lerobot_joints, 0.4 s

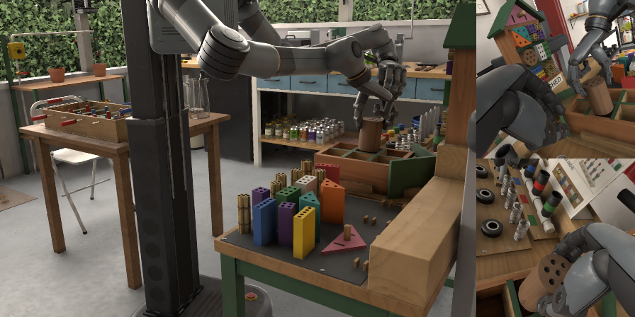R joints 46 38 -66 102 37 -55 47, 559 19 159, -9 9 -99, 86 52 -3, 52, tips 16 13 124, 27 82 125, 6 81 125, -13 42 60. L joints 18 33 0 89 93 -78 -44, 570 204 210, -7 -53 -85, -52 74 -42, 10, tips 17 -34 123, 25 -60 124, 6 -60 125, -14 -60 121. Torso joints 785. Base. Camera 702 -1224 441, -38 88 -29, 92 39 -3
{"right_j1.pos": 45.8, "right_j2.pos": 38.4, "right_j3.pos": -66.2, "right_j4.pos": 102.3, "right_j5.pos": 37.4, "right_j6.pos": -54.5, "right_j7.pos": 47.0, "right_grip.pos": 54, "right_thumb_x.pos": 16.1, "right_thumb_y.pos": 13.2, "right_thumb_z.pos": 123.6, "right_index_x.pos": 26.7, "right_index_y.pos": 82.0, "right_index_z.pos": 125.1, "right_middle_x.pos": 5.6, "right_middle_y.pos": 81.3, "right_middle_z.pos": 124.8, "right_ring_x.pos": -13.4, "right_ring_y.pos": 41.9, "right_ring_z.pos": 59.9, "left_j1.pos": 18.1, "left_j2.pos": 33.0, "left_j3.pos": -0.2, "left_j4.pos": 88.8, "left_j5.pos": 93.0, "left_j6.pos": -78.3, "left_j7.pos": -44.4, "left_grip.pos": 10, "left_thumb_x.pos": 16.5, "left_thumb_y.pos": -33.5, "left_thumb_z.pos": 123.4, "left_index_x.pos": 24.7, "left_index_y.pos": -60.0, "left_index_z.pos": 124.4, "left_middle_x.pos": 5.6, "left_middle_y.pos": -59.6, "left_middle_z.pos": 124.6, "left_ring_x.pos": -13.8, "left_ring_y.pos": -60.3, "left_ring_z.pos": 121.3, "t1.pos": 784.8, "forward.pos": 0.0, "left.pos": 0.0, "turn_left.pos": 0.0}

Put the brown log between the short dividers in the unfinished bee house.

{"right_j1.pos": 44.6, "right_j2.pos": 38.8, "right_j3.pos": -67.0, "right_j4.pos": 102.4, "right_j5.pos": 34.3, "right_j6.pos": -52.2, "right_j7.pos": 48.3, "right_grip.pos": 39, "right_thumb_x.pos": 16.4, "right_thumb_y.pos": 18.4, "right_thumb_z.pos": 123.4, "right_index_x.pos": 26.7, "right_index_y.pos": 79.6, "right_index_z.pos": 125.0, "right_middle_x.pos": 5.6, "right_middle_y.pos": 78.9, "right_middle_z.pos": 124.9, "right_ring_x.pos": -13.3, "right_ring_y.pos": 42.0, "right_ring_z.pos": 59.8, "left_j1.pos": 18.1, "left_j2.pos": 33.0, "left_j3.pos": -0.3, "left_j4.pos": 89.0, "left_j5.pos": 93.0, "left_j6.pos": -78.3, "left_j7.pos": -44.3, "left_grip.pos": 10, "left_thumb_x.pos": 16.4, "left_thumb_y.pos": -33.6, "left_thumb_z.pos": 123.8, "left_index_x.pos": 24.5, "left_index_y.pos": -59.6, "left_index_z.pos": 125.3, "left_middle_x.pos": 5.6, "left_middle_y.pos": -60.4, "left_middle_z.pos": 125.0, "left_ring_x.pos": -14.2, "left_ring_y.pos": -60.2, "left_ring_z.pos": 121.3, "t1.pos": 784.8, "forward.pos": 0.0, "left.pos": 0.0, "turn_left.pos": 0.0}
